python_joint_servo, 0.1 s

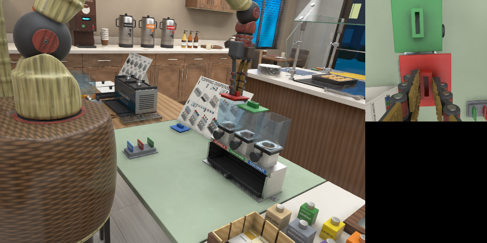R joints 14 27 22 75 -3 58 88, 661 -162 1097, -7 -3 -100, -98 17 6, 17. Torso joints 333. Base. Camera -195 -728 1337, 67 65 -36, 72 -69 8
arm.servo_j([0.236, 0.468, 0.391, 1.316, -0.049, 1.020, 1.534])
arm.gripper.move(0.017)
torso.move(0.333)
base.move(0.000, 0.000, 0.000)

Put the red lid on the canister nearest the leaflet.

arm.servo_j([0.231, 0.478, 0.391, 1.308, -0.048, 1.018, 1.537])
arm.gripper.move(0.009)
